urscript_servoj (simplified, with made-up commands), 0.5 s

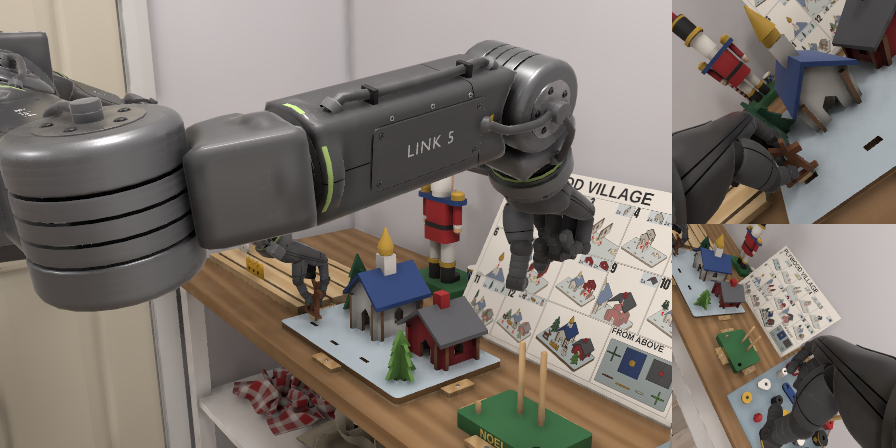R joints 68 82 -62 98 101 -62 -22, 501 -400 1047, 0 0 -100, 83 56 0, 24, tips 13 14 91, 14 65 91, 5 36 62, -9 34 55, -18 33 50. L joints 66 49 -102 112 18 -69 97, 503 195 824, 8 3 -100, -98 -19 -8, 1, tips 13 -33 104, 20 -46 105, 5 -47 105, -8 -36 47, -18 -35 43. Torso joints 745. Base. Camera 114 -908 1280, 35 90 -27, 93 -38 -4
right: servoj([1.1841, 1.4312, -1.0762, 1.7075, 1.7572, -1.0824, -0.3788])
right: rq_move(178)
right: set_thumb([0.013, 0.014, 0.091])
right: set_index([0.014, 0.065, 0.091])
right: set_middle([0.005, 0.036, 0.062])
right: set_ring([-0.009, 0.034, 0.055])
right: set_little([-0.018, 0.033, 0.050])
left: servoj([1.1540, 0.8610, -1.7813, 1.9477, 0.3089, -1.1987, 1.6874])
left: rq_move(251)
left: set_thumb([0.013, -0.033, 0.104])
left: set_index([0.020, -0.046, 0.105])
left: set_middle([0.005, -0.047, 0.105])
left: set_ring([-0.008, -0.036, 0.047])
left: set_little([-0.018, -0.035, 0.043])
set_torso([0.745])
set_base([0.000, 0.000, 0.0000])

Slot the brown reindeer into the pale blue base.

right: rq_move(177)
right: set_thumb([0.013, 0.013, 0.091])
right: set_middle([0.005, 0.037, 0.062])
right: set_little([-0.018, 0.033, 0.049])
left: servoj([1.1279, 0.8483, -1.7859, 1.9218, 0.2693, -1.1870, 1.7063])
left: rq_move(255)
left: set_thumb([0.015, -0.047, 0.098])
left: set_index([0.018, -0.039, 0.102])
left: set_middle([0.005, -0.042, 0.102])
left: set_ring([-0.008, -0.036, 0.048])
set_base([0.000, 0.000, -0.0001])
